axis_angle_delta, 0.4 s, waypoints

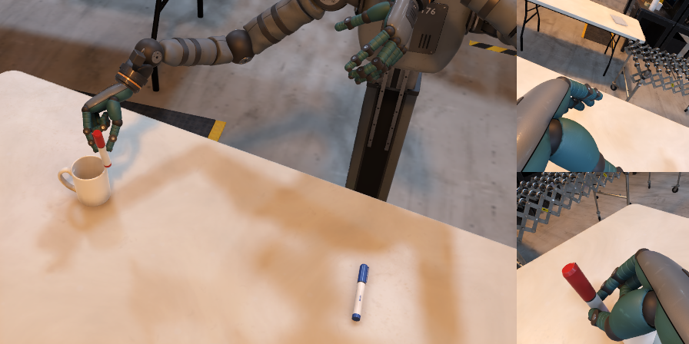R 469 -578 197, 67 25 -70, 37 -93 2, 3, tips 16 35 124, 16 60 126, 6 45 63, -10 43 56, -22 42 51. L 392 -114 499, 25 -79 -56, -94 -34 4, 96, tips 15 12 123, 21 -106 124, 4 -106 125, -13 -107 122, -28 -104 102. Camera 1306 -61 1120, -67 -14 -72, -25 97 4

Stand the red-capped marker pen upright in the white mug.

right position: -0.1 -5.4 -0.6; rotation: 0.52 -0.01 -0.85 1.8; gripper: 0.0; thumb: 0.2 2.1 -0.8; index: 0.4 -2.2 -0.9; middle: 0.0 0.0 0.0; ring: 0.0 -0.1 0.0; little: 0.1 -0.1 0.1
left position: 0.0 0.0 0.0; rotation: -0.64 -0.73 -0.24 0.1
